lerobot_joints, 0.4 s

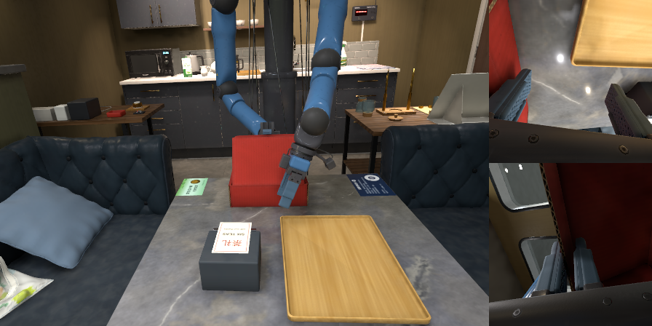R joints -41 -10 79 -130 -52 42, 489 -38 938, 96 4 26, 26 1 -96, 15. L joints -12 42 32 22 -58 -86, 679 13 818, 21 -37 -91, 98 4 21, 93. Torso joints 726. Base. Camera 1431 3 1226, -92 -12 -37, -11 99 -5
{"right_j1.pos": -41.2, "right_j2.pos": -10.0, "right_j3.pos": 79.3, "right_j4.pos": -130.1, "right_j5.pos": -52.5, "right_j6.pos": 42.3, "right_grip.pos": 16, "left_j1.pos": -12.4, "left_j2.pos": 42.1, "left_j3.pos": 31.7, "left_j4.pos": 21.6, "left_j5.pos": -58.3, "left_j6.pos": -86.4, "left_grip.pos": 99, "t1.pos": 725.6, "forward.pos": 0.0, "left.pos": 0.0, "turn_left.pos": 0.0}

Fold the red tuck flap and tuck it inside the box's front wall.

{"right_j1.pos": -44.4, "right_j2.pos": -16.9, "right_j3.pos": 98.9, "right_j4.pos": -96.2, "right_j5.pos": -42.4, "right_j6.pos": 9.7, "right_grip.pos": 27, "left_j1.pos": -12.4, "left_j2.pos": 41.9, "left_j3.pos": 31.9, "left_j4.pos": 21.5, "left_j5.pos": -58.3, "left_j6.pos": -86.4, "left_grip.pos": 100, "t1.pos": 725.6, "forward.pos": 0.0, "left.pos": 0.0, "turn_left.pos": 0.0}
